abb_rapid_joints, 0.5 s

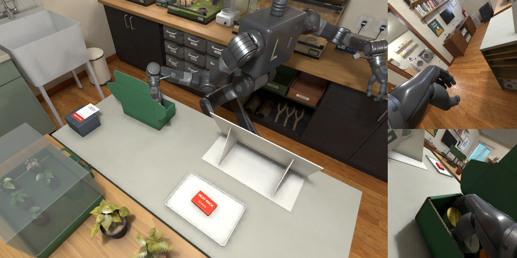R joints -29 -1 130 90 83 -103 -73, -198 -536 838, 29 -14 -95, 77 -55 32, 48, tips 15 15 124, 24 77 125, 6 79 125, -10 43 56, -22 41 51. L joints 35 63 -30 120 62 -56 13, 471 242 985, 22 -13 -97, -83 49 -26, 30, tips 15 -25 124, 21 -69 125, 4 -70 125, -12 -70 121, -28 -72 110. Torso joints 307. Base. Camera 568 -941 1660, -51 43 -75, 63 77 1
T_ROB_R: MoveAbsJ [-29.5,-1.3,129.5,89.8,83.1,-102.6,-73.1], vmax, fine, tool0;
T_ROB_R: g_MoveTo 47.9;
T_ROB_R: Set_thumb [15.0,15.0,124.4];
T_ROB_R: Set_index [23.7,77.3,125.4];
T_ROB_R: Set_middle [6.1,78.5,125.0];
T_ROB_R: Set_ring [-9.9,43.1,55.8];
T_ROB_R: Set_little [-21.7,41.4,51.0];
T_ROB_L: MoveAbsJ [35.3,63.0,-29.7,119.9,62.4,-56.0,13.3], vmax, fine, tool0;
T_ROB_L: g_MoveTo 29.6;
T_ROB_L: Set_thumb [15.0,-24.7,124.2];
T_ROB_L: Set_index [21.0,-68.9,125.3];
T_ROB_L: Set_middle [4.2,-69.6,125.3];
T_ROB_L: Set_ring [-12.5,-70.0,121.5];
T_ROB_L: Set_little [-28.0,-71.7,109.6];
Set_torso [306.9];
Set_base [0.0,0.0,0.0];

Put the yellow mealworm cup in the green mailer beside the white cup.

T_ROB_R: MoveAbsJ [-29.5,-1.2,129.5,89.8,83.0,-102.6,-73.1], vmax, fine, tool0;
T_ROB_R: g_MoveTo 54.7;
T_ROB_R: Set_thumb [15.0,11.4,124.5];
T_ROB_R: Set_index [23.9,81.5,125.4];
T_ROB_R: Set_middle [6.1,82.8,125.2];
T_ROB_R: Set_ring [-10.0,43.3,55.5];
T_ROB_R: Set_little [-21.0,40.5,51.6];
T_ROB_L: Set_thumb [14.3,-24.6,124.2];
T_ROB_L: Set_index [21.0,-69.5,125.3];
T_ROB_L: Set_middle [4.1,-69.5,125.3];
T_ROB_L: Set_ring [-12.5,-70.6,121.5];
T_ROB_L: Set_little [-28.0,-71.5,109.6];
Set_base [-0.2,0.0,0.0];
